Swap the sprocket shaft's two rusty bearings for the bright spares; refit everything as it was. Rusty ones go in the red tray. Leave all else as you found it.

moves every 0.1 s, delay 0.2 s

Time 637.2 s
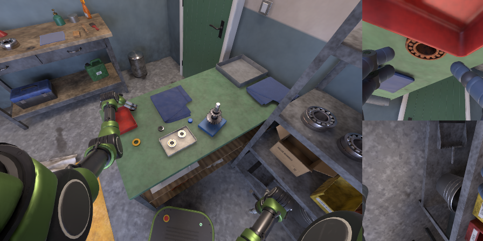C554 R608729278532591528569458558126t500425646i512574647m488574647e538653218 L412692425543582538424511564065t500542645i512460646m488460646e427631311

L501506499
L501514499
L501518499499500500500
L501517499
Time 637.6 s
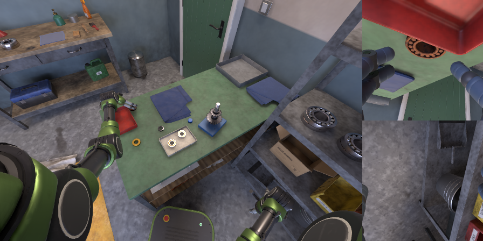C554 R608729278532591528569458558126t500425646i512574647m488574647e538653218 L412694425543582538424511564065t500542645i512460646m488460646e427631311

hold
hold
L500501499
L500499499
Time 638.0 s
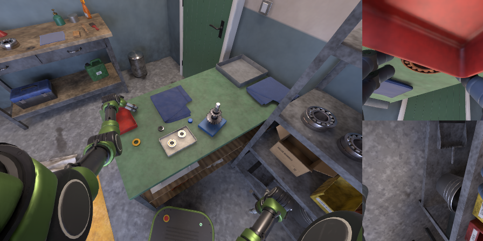C554 R608729278532591528569458558126t500425646i512574647m488574647e538653217 L413699425544582537424511564065t500542645i512460646m488460646e427629312

hold
hold
L500492499
L501485499
L501480499
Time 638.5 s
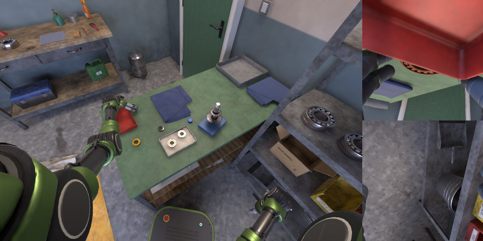C554 R608729278532591528569458558126t500425646i512574647m488574647e538653218 L412698425543582537424511564065t500542645i512460646m488460646e427629312

L501480498
L501486498
hold
hold
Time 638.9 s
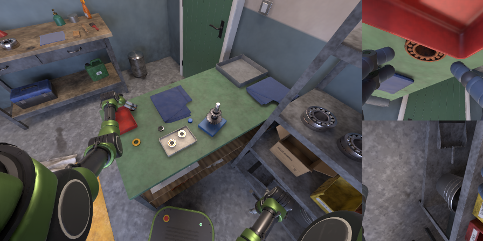C554 R608729278532591528569458558126t500425646i512574647m488574647e538653218 L412693425543582537424511564065t500542645i512460646m488460646e427631311

L500498499
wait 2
L500507499
L500515499501501501500
L500519499
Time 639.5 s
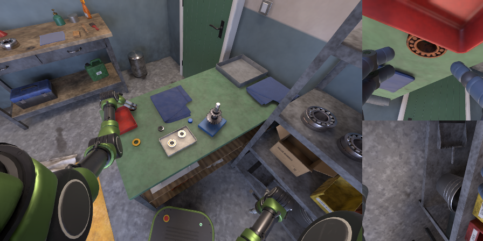C554 R608729278532591528569458558126t500425646i512574647m488574647e538653218 L412693425543582537424511564065t500542645i512460646m488460646e427631311

L500517499
hold
hold
hold
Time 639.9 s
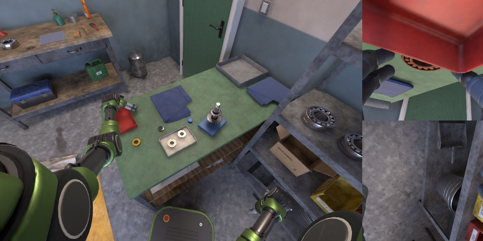C554 R608729278532591528569458558126t500425646i512574647m488574647e538653217 L412698425543582537424510565065t500542645i512460646m488460646e427630312

hold
L501492499
L501486499
L501481499
L501481498
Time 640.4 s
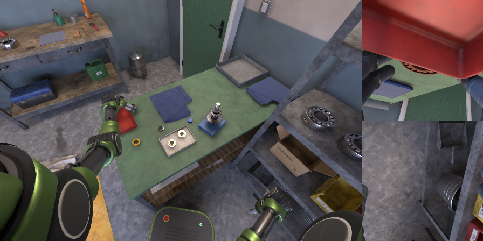C554 R608729278532591528569458558126t500425646i512574647m488574647e538653217 L412697425543582538424510564065t500542645i512460646m488460646e427630312

L501486498
hold
L500496499
hold
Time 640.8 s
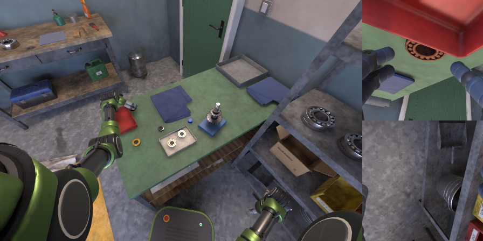C554 R608729278532591528569458558126t500425646i512574647m488574647e538653218 L412693424543582538424510564065t500542645i512460646m488460646e428631311

hold
hold
L500507499
L501515500500499499500
L501519499
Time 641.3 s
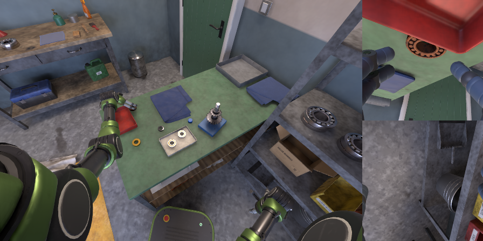C554 R608729278532591528569458558126t500425646i512574647m488574647e538653218 L412692424543582538424510564065t500542645i512460646m488460646e427631311

L501516499
L500510498
L500504499
hold
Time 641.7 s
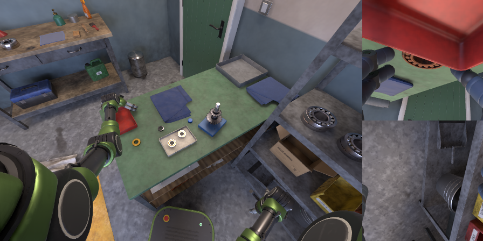C554 R608729278532591528569458558126t500425646i512574647m488574647e538653217 L412698425544582538424511564065t500542645i512460646m488460646e427630312

hold
hold
L500492499
L500485499
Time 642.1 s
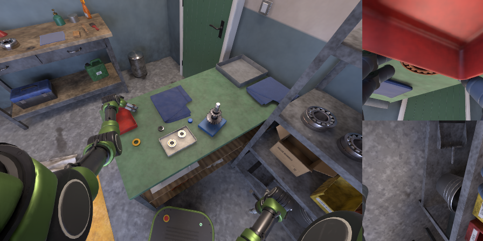C554 R608729278532591528569458558126t500425646i512574647m488574647e538653218 L412699425543582538424511564065t500542645i512460646m488460646e427629312

L500480499
L501481498
L501486498
hold
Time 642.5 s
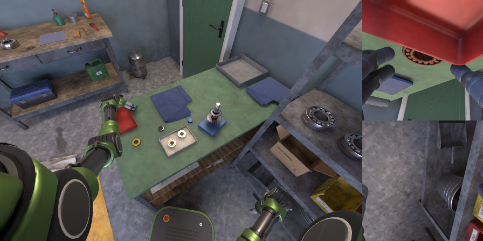C554 R608729278532591528569458558126t500425646i512574647m488574647e538653218 L412693425543582538424511564065t500542645i512460646m488460646e427631311

hold
hold
hold
L501507499
L501515499
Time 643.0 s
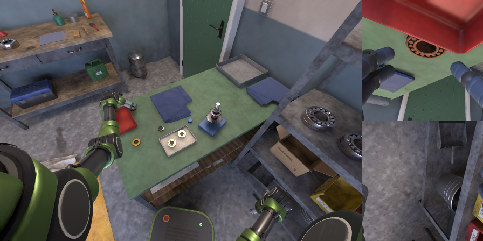C554 R608729278532591528569458558126t500425646i512574647m488574647e538653218 L412692425543582538424511564065t500542645i512460646m488460646e427631311

L501519499
L501516499
L500510498500500501500
hold
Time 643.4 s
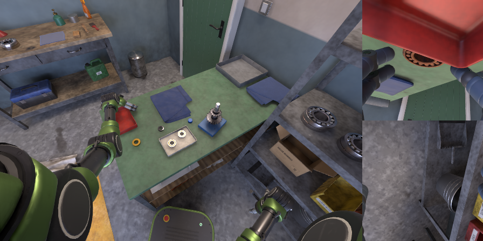C554 R608729278532591528569458558126t500425646i512574647m488574647e538653217 L412698425544582538424511564065t500542645i512460646m488460646e427630312

hold
L501499499
hold
hold
L501492499
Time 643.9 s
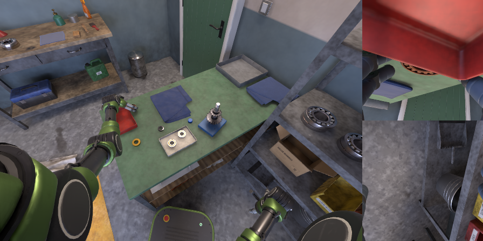C554 R608729278532591528569458558126t500425646i512574647m488574647e538653218 L412699425543582538424510564065t500542645i512460646m488460646e427630312

L500485499
L500480499
L500480499
L501486498
L501492499
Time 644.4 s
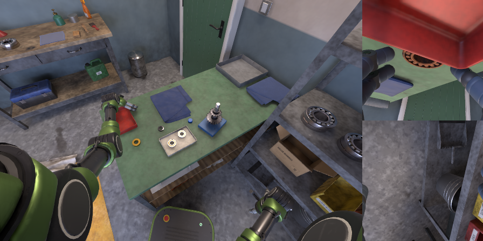C554 R608729278532591528569458558126t500425646i512574647m488574647e538653218 L412694425543582538424510564065t500542645i512460646m488460646e427631311

hold
hold
L500498499
hold
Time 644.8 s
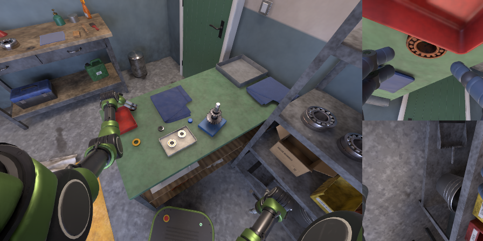C554 R608729278532591528569458558126t500425646i512574647m488574647e538653218 L412692425543582538424511564065t500542645i512460646m488460646e428631311

L500503499
L500511499
L500517499
L500518499
L500513499
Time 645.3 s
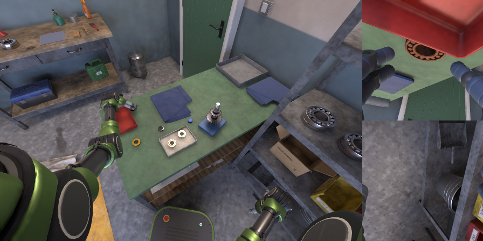C554 R608729278532591528569458558126t500425646i512574647m488574647e538653218 L412695425543582538424511564065t500542645i512460646m488460646e427631311

L501507499
hold
hold
hold
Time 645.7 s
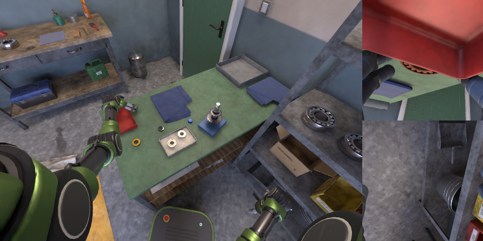C554 R608729278532591528569458558126t500425646i512574647m488574647e538653218 L412699425543582538424511564065t500542645i512460646m488460646e427630312

L500492499
L500485499
L500480498
L501481498
L501486498
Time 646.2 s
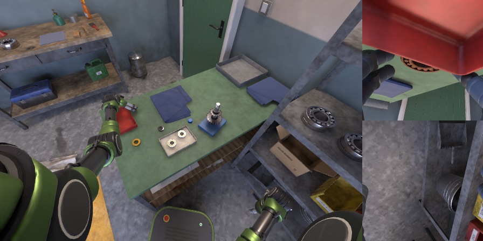C554 R608729278532591528569458558126t500425646i512574647m488574647e538653217 L412695425543582538424510564065t500542645i512460646m488460646e427630311

hold
hold
hold
hold
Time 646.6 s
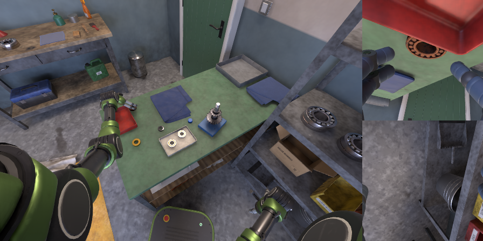C554 R608729278532591528569458558126t500425646i512574647m488574647e538653218 L412692425543582538424511564065t500542645i512460646m488460646e428631311

L500507499
L501514499
L501518499500501499500
L501516499
L500511499
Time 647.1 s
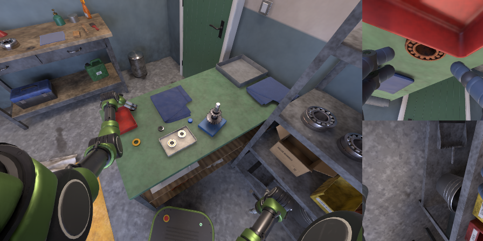C554 R608729278532591528569458558126t500425646i512574647m488574647e538653218 L412696425543582538424511564065t500542645i512460646m488460646e427630312

hold
hold
hold
hold
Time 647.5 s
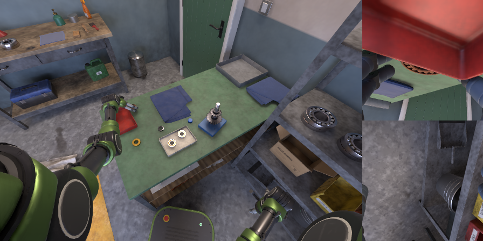C554 R608729278532591528569458558126t500425646i512574647m488574647e538653218 L412699425544582537424511565064t500542645i512460646m488460646e427629313

hold
L501492499
L501485499t500500501
L501480499
L500480498
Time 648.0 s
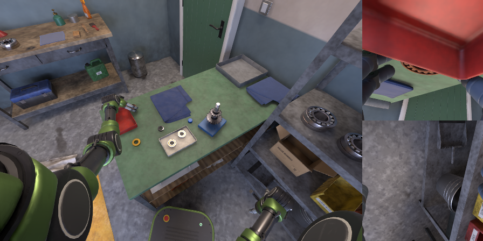C554 R608729278532591528569458558126t500425646i512574647m488574647e538653217 L413697425544582537424511564065t500542645i512460646m488460646e427630312

L500486498
Lt500500499
hold
hold
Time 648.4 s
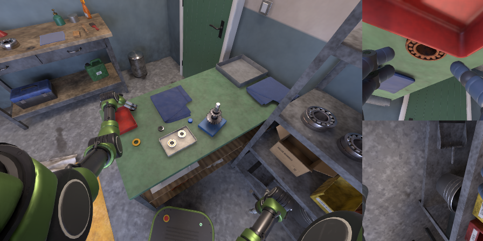C554 R608729278532591528569458558126t500425646i512574647m488574647e538653218 L412693425544582537424511564064t500542646i512460646m488460646e427631311

hold
hold
L501507499
L500514499501499501500
L500518499
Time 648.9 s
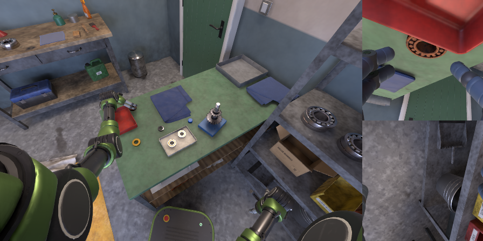C554 R608729278532591528569458558126t500425646i512574647m488574647e538653218 L412694425544582537424511564064t500542645i512460646m488460646e427631311

L500516498
L500510498500500500500
hold
hold
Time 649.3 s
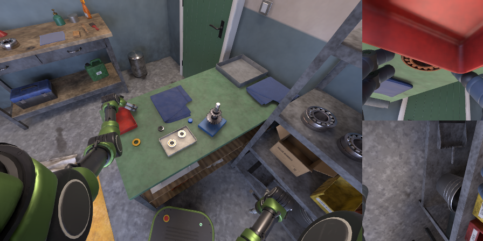C554 R608729278532591528569458558126t500425646i512574647m488574647e538653217 L412699424543582538424510564064t500542645i512460646m488460646e427630312

L501499499
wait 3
L500492499
L500485499
L500480499
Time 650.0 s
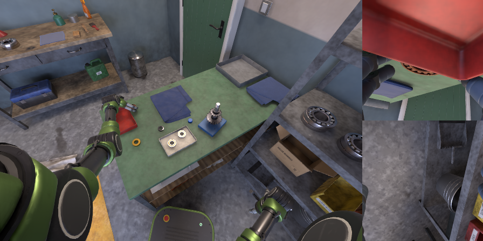C554 R608729278532591528569458558126t500425646i512574647m488574647e538653218 L412699424543582538424511564064t500542645i512460646m488460646e427630312

L501481499
L501486499
hold
hold
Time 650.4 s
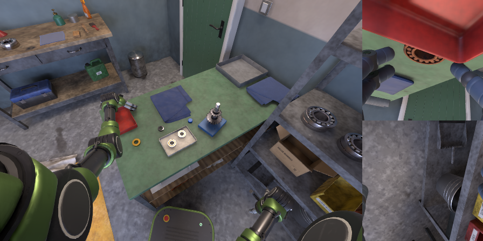C554 R608729278532591528569458558126t500425646i512574647m488574647e538653218 L412693425543582538424510564064t500542645i512460646m488460646e427631311

hold
L501506500
L502514500
L502518500
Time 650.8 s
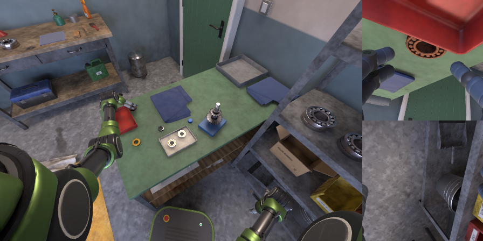C554 R608729278532591528569458558126t500425646i512574647m488574647e538653218 L412693425543582538424511564064t500542645i512460646m488460646e427631311

L502516499
L501510499
hold
hold
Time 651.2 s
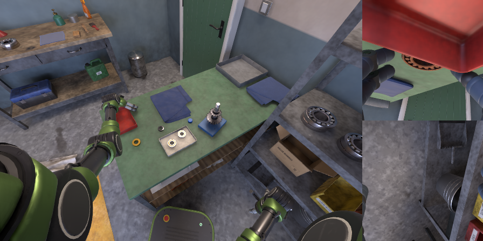C554 R608729278532591528569458558126t500425646i512574647m488574647e538653217 L413698425543582538424511564064t500542645i512460646m488460646e427630312

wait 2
L500492499
L500486499
L500481499
L501481498
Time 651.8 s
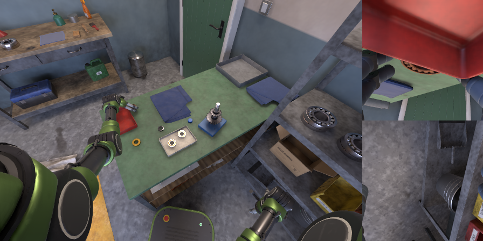C554 R608729278532591528569458558126t500425646i512574647m488574647e538653217 L413697425543582538424510564064t500542645i512460646m488460646e427630312

L501486498
hold
hold
hold
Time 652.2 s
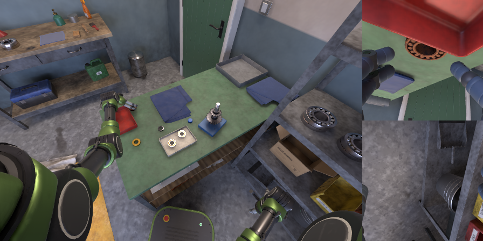C554 R608729278532591528569458558126t500425646i512574647m488574647e538653218 L413693425543582538424511564064t500542645i512460646m488460646e428631311

hold
L500506499
L499514498
L499518498
L499516498
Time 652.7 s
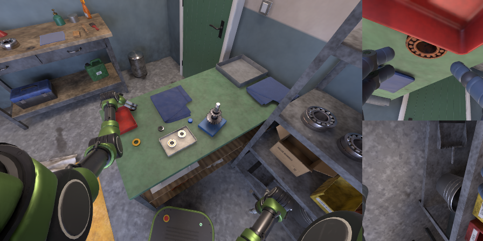C554 R608729278532591528569458558126t500425646i512574647m488574647e538653218 L413695425543582538424511564064t500542645i512460646m488460646e427631311

L500510498
hold
hold
hold
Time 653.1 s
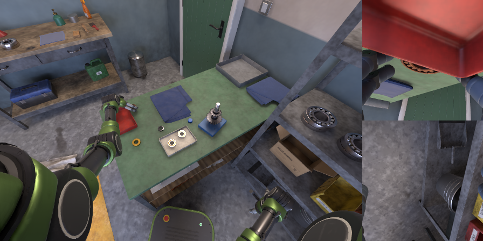C554 R608729278532591528569458558126t500425646i512574647m488574647e538653218 L412699424543582538424511564064t500542645i512460646m488460646e427630312

L501492499
L501486499
L501481499
L501481499
L501486499
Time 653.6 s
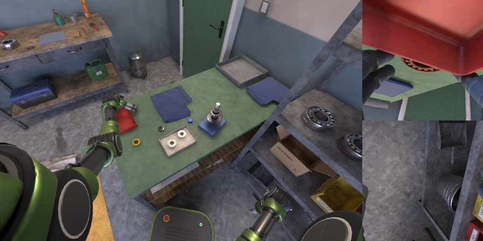C554 R608729278532591528569458558126t500425646i512574647m488574647e538653217 L412696424543582538424511564064t500542645i512460646m488460646e427631311

hold
L500496499
hold
hold
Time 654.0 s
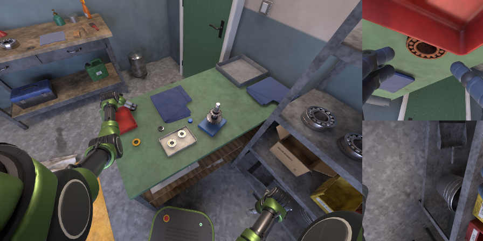C554 R608729278532591528569458558126t500425646i512574647m488574647e538653218 L413693425543582538424511564064t500542645i512460646m488460646e428631311

hold
L501507499
L501514500
L501518500
L500516499
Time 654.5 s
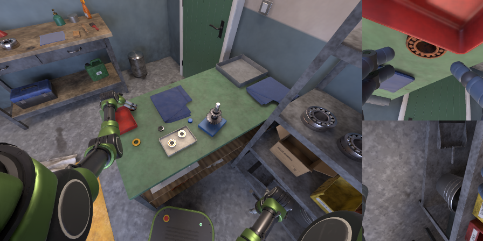C554 R608729278532591528569458558126t500425646i512574647m488574647e538653218 L412694425543582538424511564064t500542645i512460646m488460646e427631311

L500511498
hold
hold
hold
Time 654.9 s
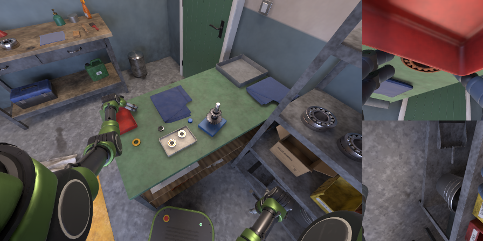C554 R608729278532591528569458558126t500425646i512574647m488574647e538653217 L412699425543582538424511564064t500542645i512460646m488460646e427630312

L501492499
L501485499t500500501
L501480500
L501481499
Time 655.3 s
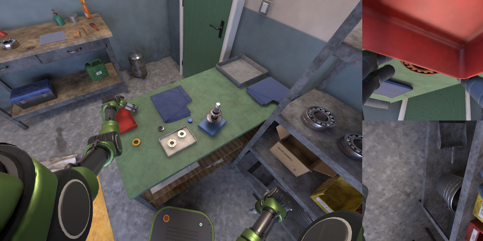C554 R608729278532591528569458558126t500425646i512574647m488574647e538653217 L412696425543582538424511564065t500542646i512460646m488460646e427630312

L501486499
hold
L500496499
hold
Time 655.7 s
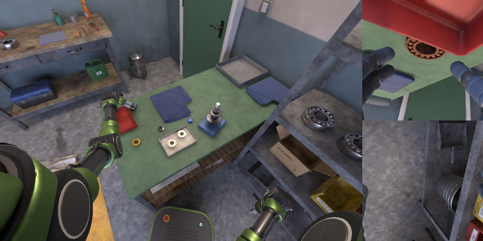C554 R608729278532591528569458558126t500425646i512574647m488574647e538653218 L413693425543582538424511564064t500542646i512460646m488460646e427631311

hold
L500507498
L500514498
L500518498
L500516499
